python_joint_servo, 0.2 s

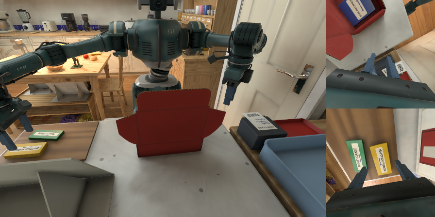R joints 80 56 -75 52 -98 92 -95, 537 -518 76, 0 0 -100, 100 1 0, 80. L joints 94 36 -81 79 -89 103 -90, 535 209 181, -2 1 -100, -72 69 2, 30. Torso joints 381. Base. Camera 981 -83 448, -83 10 -54, 12 99 1
right.servo_j([1.393, 0.973, -1.305, 0.907, -1.719, 1.598, -1.660])
right.gripper.move(0.080)
left.servo_j([1.636, 0.627, -1.406, 1.382, -1.550, 1.796, -1.576])
left.gripper.move(0.030)
torso.move(0.381)
base.move(0.000, 0.000, 0.000)

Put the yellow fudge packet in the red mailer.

right.servo_j([1.331, 0.945, -1.310, 0.849, -1.715, 1.526, -1.691])
left.servo_j([1.636, 0.628, -1.406, 1.383, -1.550, 1.796, -1.575])
